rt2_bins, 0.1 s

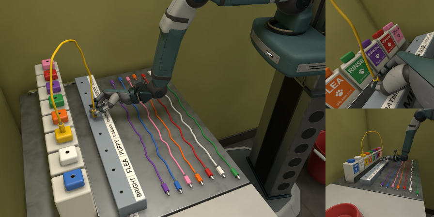R 740 71 82, 73 63 -25, 65 -76 -2, 1, tips 17 36 124, 17 59 125, 7 45 63. Base. Camera 636 862 726, -13 -76 -64, -99 16 1

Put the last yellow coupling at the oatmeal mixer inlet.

0 128 128 129 125 130 128 255 128 128 128 128 128 128 128 128 128 128 128 128
